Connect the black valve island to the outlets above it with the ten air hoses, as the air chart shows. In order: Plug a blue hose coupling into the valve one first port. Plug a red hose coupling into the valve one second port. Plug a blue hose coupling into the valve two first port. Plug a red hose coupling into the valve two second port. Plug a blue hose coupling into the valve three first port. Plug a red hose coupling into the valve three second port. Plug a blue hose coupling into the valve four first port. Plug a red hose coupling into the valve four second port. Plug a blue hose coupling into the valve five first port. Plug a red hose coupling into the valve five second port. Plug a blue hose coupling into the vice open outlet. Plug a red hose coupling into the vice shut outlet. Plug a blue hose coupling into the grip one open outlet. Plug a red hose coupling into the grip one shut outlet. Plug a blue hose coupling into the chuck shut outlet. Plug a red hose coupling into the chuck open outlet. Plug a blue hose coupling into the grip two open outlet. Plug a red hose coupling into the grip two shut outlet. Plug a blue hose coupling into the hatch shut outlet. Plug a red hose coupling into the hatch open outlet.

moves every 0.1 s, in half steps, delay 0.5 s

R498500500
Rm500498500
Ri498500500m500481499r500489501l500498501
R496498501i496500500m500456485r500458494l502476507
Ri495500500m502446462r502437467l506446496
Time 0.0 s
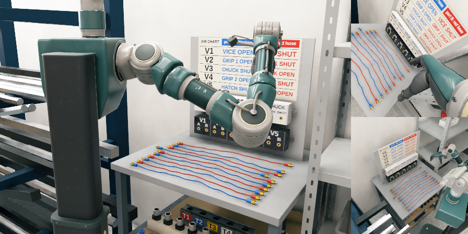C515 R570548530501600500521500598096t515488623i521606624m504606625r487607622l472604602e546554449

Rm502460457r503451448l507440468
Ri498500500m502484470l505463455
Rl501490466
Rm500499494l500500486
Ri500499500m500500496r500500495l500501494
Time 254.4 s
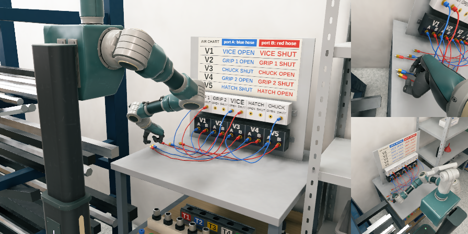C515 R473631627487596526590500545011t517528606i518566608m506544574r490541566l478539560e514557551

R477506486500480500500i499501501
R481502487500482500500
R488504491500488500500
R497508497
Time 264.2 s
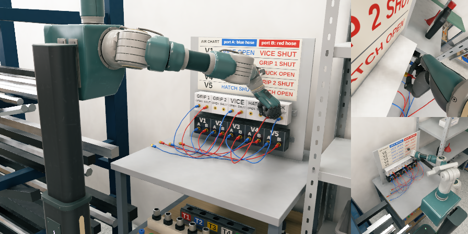C515 R600590594501597525580514441001t518535606i519556609m507545562r490543556l478542551e549528519

R499496512t504522486i504479483
R500498515t504523485i505478482
R502498517
R502498517t505523485
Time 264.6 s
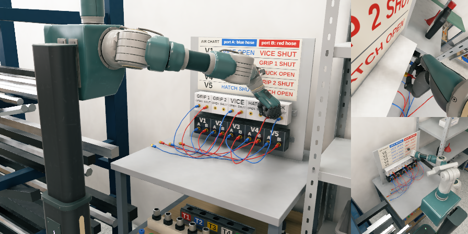C515 R600590594501597525580514441001t518535606i519556609m507545562r490543556l478542551e549528519

R503498519
R505498522t503523485i505477483
hold
hold
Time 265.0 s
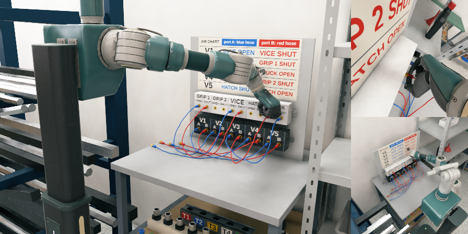C515 R600590594501597525579514441001t517535606i519556609m507545563r490543556l478542551e548529521

hold
hold
hold
hold
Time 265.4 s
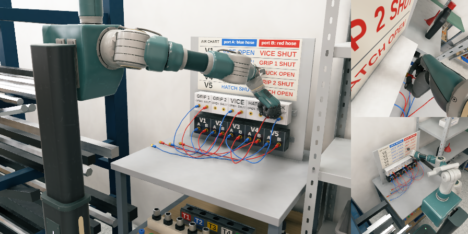C515 R601590595501597525579514441000t517535606i518556609m507545563r490543556l478542551e548529523

R498498514
R497500512
R496502509
R495502511
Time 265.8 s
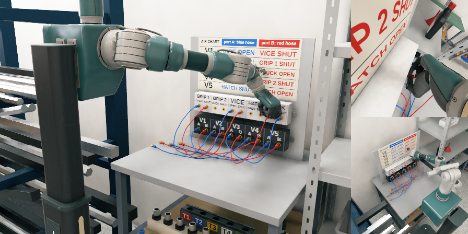C515 R601590595502597525579514440000t514536606i518557610m507545563r490543556l478542551e548529523

R497502514
R497502518
R499502520
R500500523
R502500523
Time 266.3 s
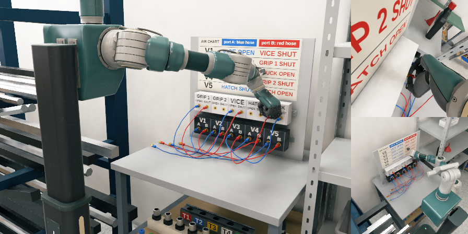C515 R601590595502597525579514441000t514536606i518557610m507545563r490543556l478542551e548529522

R502500523
hold
hold
hold
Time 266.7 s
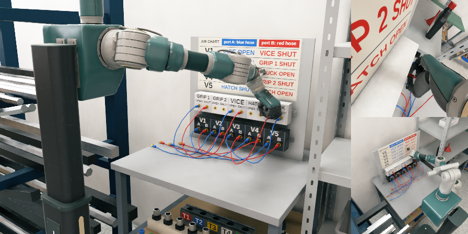C515 R601590595502597525579514440000t514537606i518557610m507545563r490543556l478542551e548529523

hold
R495498513t504512494i503487492
R491498510t500499500i500499500
R488498505i500501500
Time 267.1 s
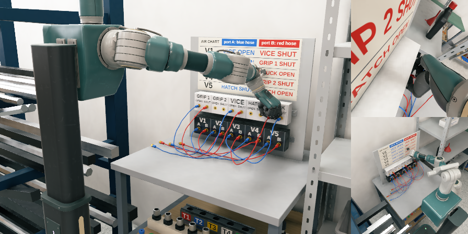C515 R602591596502597525579514440000t514537606i518557610m507545563r490543556l478542551e547529524

R487500501t500498500i500501500
R486500497t500497500i500501499
R485500494t500496500i500501499
R487500493t501492500i500507498m500499504r500498503l501498502
R487496493t502495501m500498507r500497504l500499503
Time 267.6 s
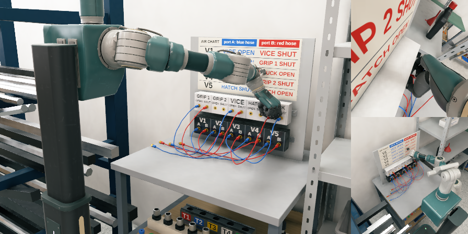C515 R601591596502597525579514441000t514536606i518557610m507545563r490543556l478542551e547529524

R484480490t503497501i500505498m500498508r500498506l501498506
R476464488i500500499m500500506l500499504
R455452491i500498500m500500504e511478480
R433448497500496500500r500500502l500500502e510478478
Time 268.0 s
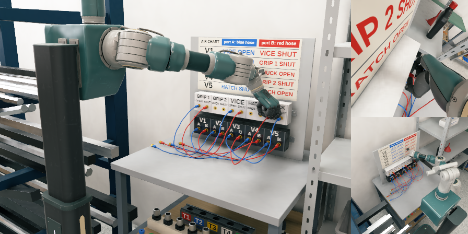C515 R600591597502597525580514441005t514533606i518562610m507545563r490543556l478542551e548529521

R416452507500488500500r500500502e507484481
R406458513500480498500r500500502e505486487
R400468518500476498500r500500502l500500501
R399474522500474498500
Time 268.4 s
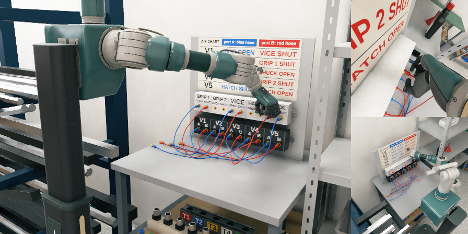C515 R597587595502597525580514441012t517528607i518568607m507543572r490540562l479540556e550528518

R398480526502472499500
R398484528502472499500l501500501e496498516
R398490528500472498500e494498523
R398492528500470498500e494498525
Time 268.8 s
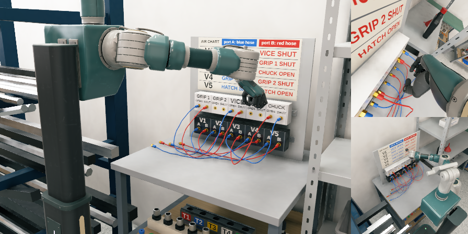C515 R581577595501597526585513448011t517528607i518566608m507543574r490540564l478540558e552524513

R397496530502468499500
R399496530502468499500
R401500531503470497500
R401504532503470497500l500499500e483504543
